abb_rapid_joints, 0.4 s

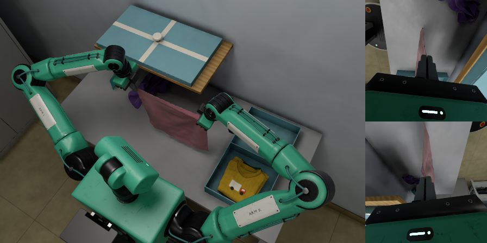R joints 140 39 -111 120 130 -59 160, 443 -57 369, 11 41 -91, -99 1 -12, 2. L joints 136 61 -104 121 119 -92 -30, 442 266 368, 13 -10 -99, 99 1 13, 2. Torso joints 586. Base. Camera -96 -393 1452, 39 32 -86, 52 -85 -8
T_ROB_R: MoveAbsJ [139.9,38.9,-111.3,119.9,130.2,-58.6,160.3], vmax, fine, tool0;
T_ROB_R: g_MoveTo 1.7;
T_ROB_L: MoveAbsJ [136.1,61.4,-104.5,121.3,118.6,-92.4,-29.9], vmax, fine, tool0;
T_ROB_L: g_MoveTo 1.7;
Set_torso [585.5];
Set_base [0.0,0.0,0.0];

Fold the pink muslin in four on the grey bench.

T_ROB_R: MoveAbsJ [139.2,34.8,-115.1,120.6,125.6,-55.4,163.0], vmax, fine, tool0;
T_ROB_R: g_MoveTo 0.0;
T_ROB_L: MoveAbsJ [132.5,63.3,-106.1,123.3,113.4,-89.4,-30.5], vmax, fine, tool0;
T_ROB_L: g_MoveTo 0.0;
Set_base [0.0,0.1,0.0];
